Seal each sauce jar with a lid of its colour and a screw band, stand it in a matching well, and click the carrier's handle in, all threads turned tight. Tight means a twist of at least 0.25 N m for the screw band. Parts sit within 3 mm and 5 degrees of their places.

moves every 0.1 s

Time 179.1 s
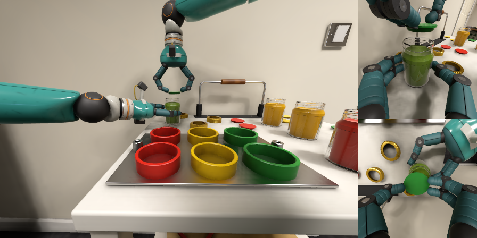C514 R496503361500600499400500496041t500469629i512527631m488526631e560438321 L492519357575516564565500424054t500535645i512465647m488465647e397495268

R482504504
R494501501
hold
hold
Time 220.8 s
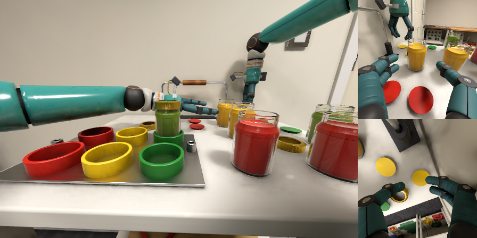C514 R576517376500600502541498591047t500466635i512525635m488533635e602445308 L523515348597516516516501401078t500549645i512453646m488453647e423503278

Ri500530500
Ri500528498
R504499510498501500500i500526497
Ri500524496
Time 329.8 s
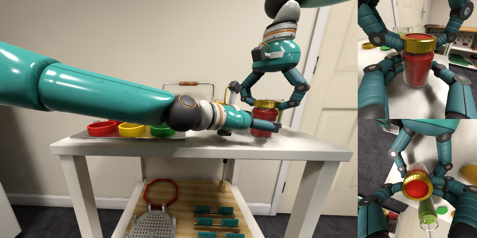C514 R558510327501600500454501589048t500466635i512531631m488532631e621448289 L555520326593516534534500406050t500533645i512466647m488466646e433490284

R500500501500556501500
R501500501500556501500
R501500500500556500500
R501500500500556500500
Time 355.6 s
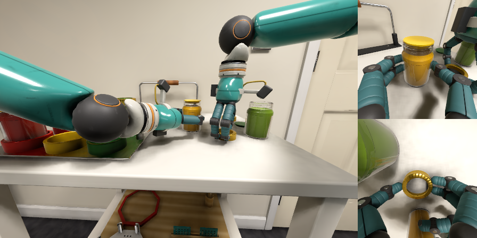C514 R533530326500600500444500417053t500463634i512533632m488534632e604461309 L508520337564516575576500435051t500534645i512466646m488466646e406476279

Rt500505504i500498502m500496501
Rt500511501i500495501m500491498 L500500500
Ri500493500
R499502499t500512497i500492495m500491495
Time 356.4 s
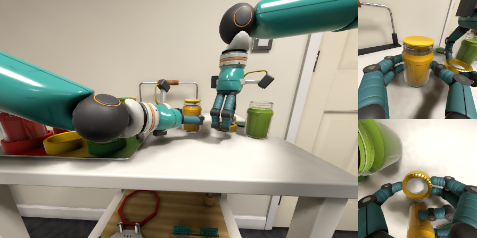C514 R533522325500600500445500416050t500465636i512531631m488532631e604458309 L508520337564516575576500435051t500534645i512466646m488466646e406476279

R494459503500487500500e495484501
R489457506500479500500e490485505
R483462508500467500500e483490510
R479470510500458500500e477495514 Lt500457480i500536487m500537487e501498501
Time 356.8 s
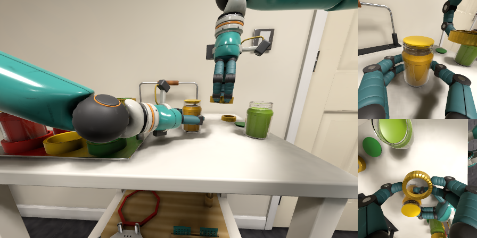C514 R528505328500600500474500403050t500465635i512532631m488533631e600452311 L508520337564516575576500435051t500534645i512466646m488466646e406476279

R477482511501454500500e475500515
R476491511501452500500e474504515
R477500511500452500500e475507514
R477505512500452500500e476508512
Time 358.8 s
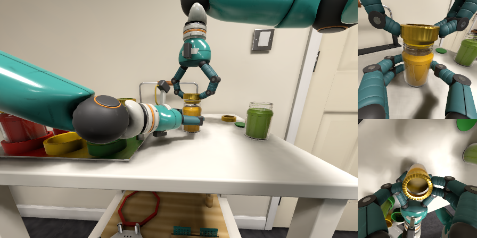C514 R512506340501600505585501447050t500465634i512532632m488533631e582458321 L508520337564516575576500435051t500534645i512466646m488466646e406476279

R500507500
R500507500
R500507500
R500506500500504500500
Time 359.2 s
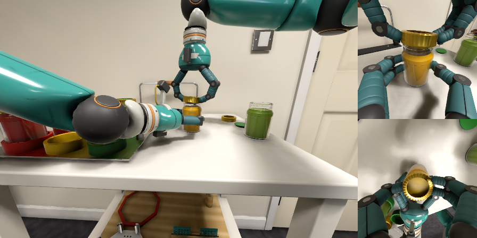C514 R512508340501600506585502447050t500466633i512533633m488534631e583459321 L508520337564516575576500435051t500534645i512466646m488466646e406476279

R500505500499524499500
R500505500499545499500e494498502
R501503500499556500500
R502502499500558500500
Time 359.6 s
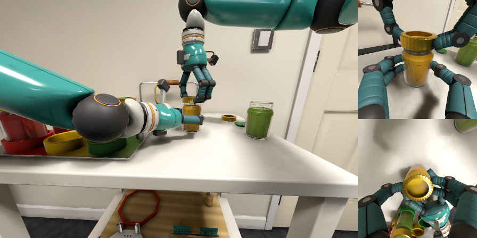C514 R512508340504600503535502406050t500466634i512532632m488533631e581458321 L508519337564516575576500435051t500534645i512466646m488466646e406476279

R502502499500559500500
R501503500500559500500e499497500
R501503500499559500500
R501502499499559500500
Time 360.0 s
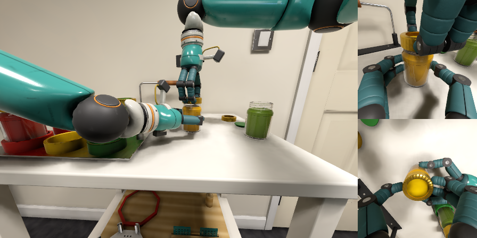C514 R512509340505600499452501412050t500466633i512533632m488534631e580457321 L508520337564516575576500435051t500534645i512465646m488466646e406476279

R501503499499559500500
R501503500500559500500e502497499
R501502500500559499500
R500502500499559500500
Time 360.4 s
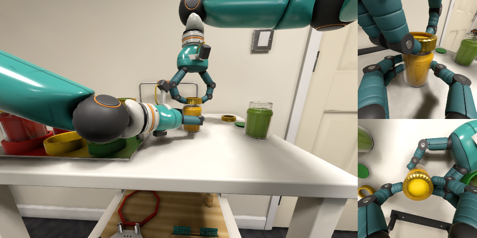C514 R512509339503600496402502479050t500466633i512533632m488534631e581457321 L508520337564516575576500435051t500534645i512466646m488466646e406476279

R500503501499559500500
R500503501499559500500m500491499e505497498
R500502501500559500500
R500502501500559500500
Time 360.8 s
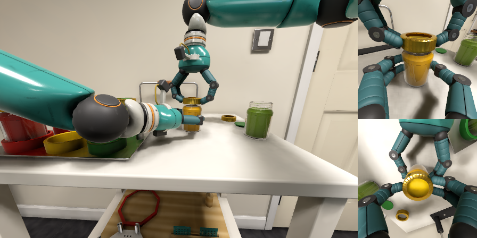C514 R512509339498600496420501560050t500466633i512533632m488534631e583456320 L508520337564516575576500435051t500534645i512466646m488466646e406476279

R501503502499559500500
R501503501499558500500e505496498
R501503501499559499500
R501503501499559500500
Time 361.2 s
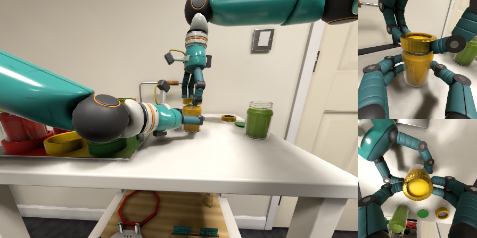C514 R511509339495600498493501600050t500466633i512533632m488534631e584454320 L508520337564516575576500435051t500534645i512466646m488466646e406476279

R501503502499559500500e502496498
R502503501499559500500
R502503501500559500500
R502503501500558500500e500496499
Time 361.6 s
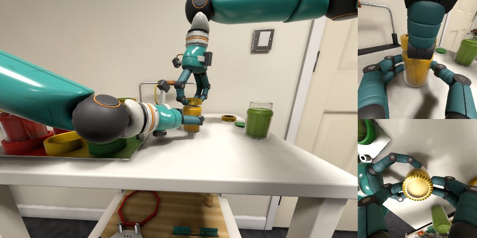C514 R511510340495600503571501570050t500466634i512533632m488533631e585453319 L508520337564516575576500435051t500534645i512466646m488466646e406476279

R502503501499559500500
R502503501499555500500
R502503501499535500500
hold
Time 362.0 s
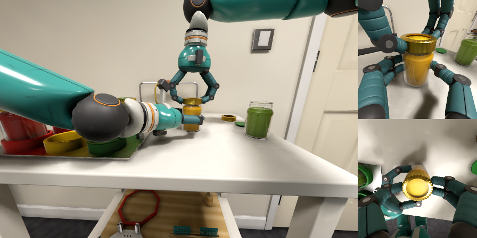C514 R511509340497600505599502515050t500466634i512532632m488533631e584451319 L508519337564516575576500435051t500534645i512466646m488466646e406475279

R501503500500503500500
hold
hold
R502501500499500499500t500509497i500495499m500494500
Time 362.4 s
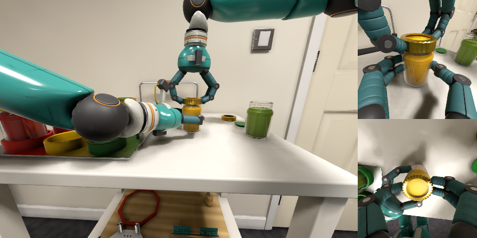C514 R511509340498600505599502514050t500466634i512532632m488533631e584451319 L508519337564516575576500435051t500534645i512466646m488466646e406475279

R502500500498500499500t500503500i500498500m500498500
R502498500496500499500t500499501i500501501m500501501
R502496500496496498500t500498503i500502503m500502503
R501496500498476498500t500498504i500504505m500504505e498496500
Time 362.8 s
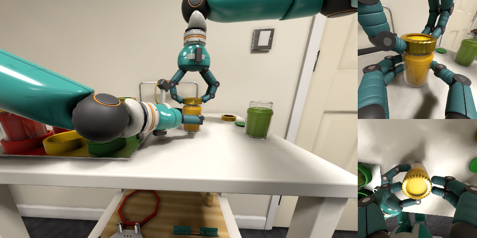C514 R512508340500600500598500520055t500462636i512534634m488535634e583451320 L508519337564516575576500435051t500534645i512466646m488466646e406475279

R500496499499454499500t500497506i500505507m500505507
R500498499500444500500t500496506i500506508m500506508
R500500500500443501500t500496504
R500500500500442501500t500498501i500502503m500501503e501502500
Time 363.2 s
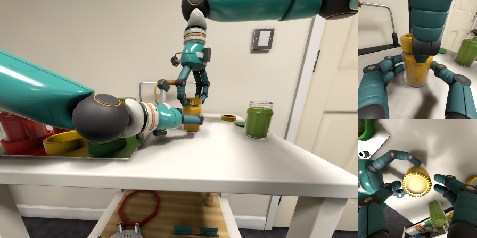C514 R512508340500600500553500585067t500458642i512541642m488542642e583452320 L508520337564516575576500435051t500534645i512466646m488466646e406476279

R500500500500441500500
R500499500501441500500
R500500500501442500500
R500500500500442500500e500503501
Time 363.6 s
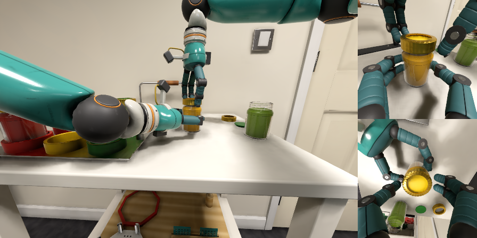C514 R512508340500600500470500595066t500458642i512541643m488541642e583454320 L508520337564516575576500435051t500534645i512466646m488466646e406476279

R500500500500442500500
R500500500500442500500
R500501500500442500500e499502501
R500500500501442500500
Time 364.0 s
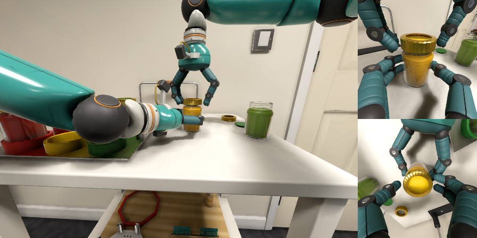C514 R512508340500600500408500539066t500458642i512541643m488541642e583455320 L508520337564516575576500435051t500534645i512466646m488466646e406476279

R500499500501442500500
R500500500500442500500
R500501500500442500500e501502500
R500500500500442500500
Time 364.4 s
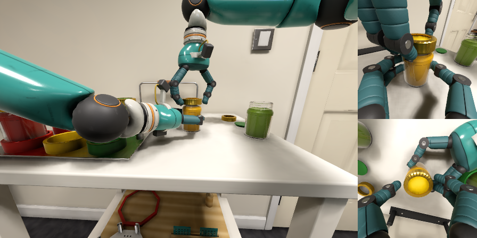C514 R512508340500600500410500456066t500458642i512541643m488541642e583456320 L508520337564516575576500435051t500534645i512466646m488466646e406476279

R500500500500441500500
R500500500500442500500e501502500
R500500500501442500500
R499500500501442500500
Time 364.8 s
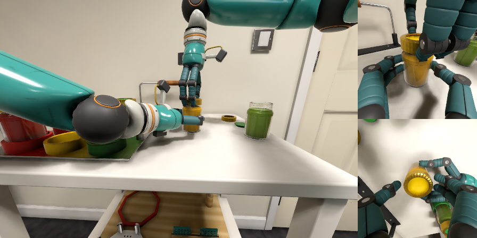C514 R512508340500600500475500403066t500458642i512541643m488541642e583458321 L508520337564516575576500435051t500534645i512466646m488466646e406476279

R499500499500442500500
R500500500500442500500e501502500
R500500500501445500500
R500500500500465500500
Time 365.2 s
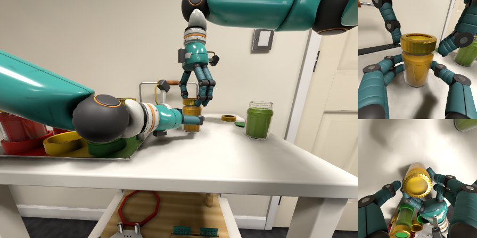C514 R512508340500600500552500415066t500458642i512541643m488541642e582459321 L508520337564516575576500435051t500534645i512466646m488466646e406476279

R500500500500487500500
R500500500
hold
Rt500502497i500496494m500496494
R500501500t500508492i500488488m500488488
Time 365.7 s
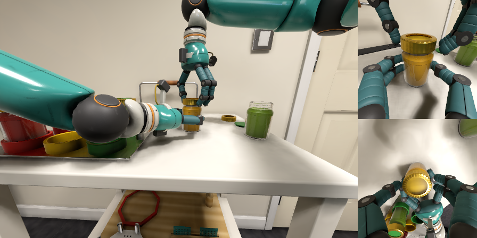C514 R512508340500600500556500417065t500458641i512540642m488540641e582459321 L508520337564516575576500435051t500534645i512466646m488466646e406476279

R500502500t500512488
R500503500i500497493m500496493
R500503500t500511497i500500501m500498501
R500502500t500518501i500489500m500488500
